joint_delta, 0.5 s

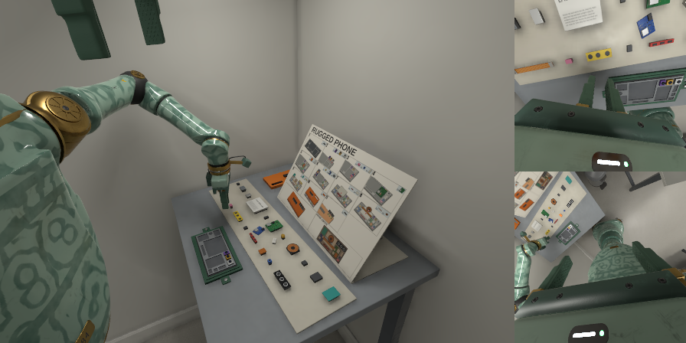R joints 148 -3 -94 63 -89 135 -159, 344 54 598, 0 0 -100, 0 -100 0, 110. L joints 41 93 -72 112 -119 66 9, 292 488 81, -1 -1 -100, 9 -100 1, 20. Torso joints 378. Base. Camera 479 -217 603, -9 86 -50, 100 5 -8

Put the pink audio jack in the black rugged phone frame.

R500500500500500500500500 L491510490396583459572500 B500500500
